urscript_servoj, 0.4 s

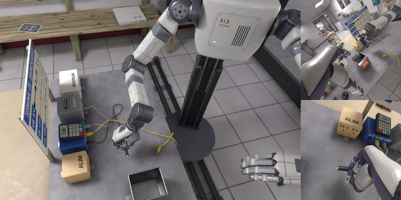R joints 17 33 -20 97 8 -95 102, 543 -356 892, 19 21 -96, 17 -97 -18, 0, tips 16 35 107, 20 49 107, 6 45 63, -10 43 56, -22 42 51. L joints 74 20 -46 49 107 -90 -62, 652 92 1179, -11 -33 -94, -2 94 -33, 96, tips 15 12 123, 21 -106 124, 4 -106 125, -13 -107 122, -28 -104 102. Torso joints 818. Base. Camera 956 -214 1774, -63 -7 -77, -18 98 6
servoj([0.3044, 0.5673, -0.3549, 1.6929, 0.1400, -1.6658, 1.7887]) # right
rq_move(255) # right
set_thumb([0.016, 0.035, 0.107]) # right
set_index([0.020, 0.049, 0.107]) # right
set_middle([0.006, 0.045, 0.063]) # right
set_ring([-0.010, 0.043, 0.056]) # right
set_little([-0.022, 0.042, 0.051]) # right
servoj([1.2982, 0.3560, -0.7979, 0.8565, 1.8663, -1.5709, -1.0734]) # left
rq_move(0) # left
set_thumb([0.015, 0.012, 0.123]) # left
set_index([0.021, -0.106, 0.124]) # left
set_middle([0.004, -0.106, 0.125]) # left
set_ring([-0.013, -0.107, 0.122]) # left
set_little([-0.028, -0.104, 0.102]) # left
set_torso([0.818])
set_base([0.000, 0.000, 0.0000])

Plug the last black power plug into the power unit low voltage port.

servoj([0.3542, 0.4685, -0.1544, 1.5817, 0.1668, -1.7883, 2.0449]) # right
rq_move(254) # right
set_thumb([0.020, 0.055, 0.094]) # right
set_index([0.024, 0.032, 0.094]) # right
set_middle([0.006, 0.044, 0.063]) # right
set_little([-0.021, 0.041, 0.052]) # right
set_base([0.000, 0.000, -0.0001])
